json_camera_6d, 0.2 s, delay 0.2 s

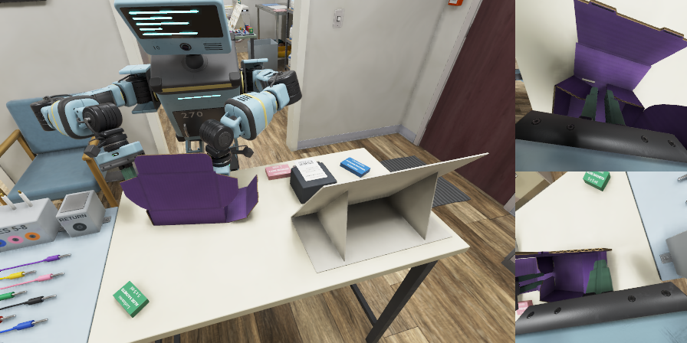R -351 46 735, 31 92 25, -95 31 3, 0. L -103 65 814, 3 78 62, 8 62 -78, 15. Base. Camera 618, -2 -78 -62
{"right": {"position": [-0.351, 0.046, 0.735], "rotation": [0.051, 0.242, -0.969, -0.951, 0.310, 0.027], "gripper": 0.000}, "left": {"position": [-0.103, 0.065, 0.814], "rotation": [0.996, -0.077, 0.046, 0.084, 0.615, -0.784], "gripper": 0.015}, "base": [0.000, 0.000, 0.000]}

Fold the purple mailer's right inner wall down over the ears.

{"right": {"position": [-0.333, 0.083, 0.759], "rotation": [0.001, 0.009, -1.000, -0.967, 0.254, 0.001], "gripper": 0.062}, "left": {"position": [-0.103, 0.070, 0.817], "rotation": [0.996, -0.077, 0.045, 0.083, 0.623, -0.778], "gripper": 0.015}, "base": [0.000, 0.000, 0.000]}
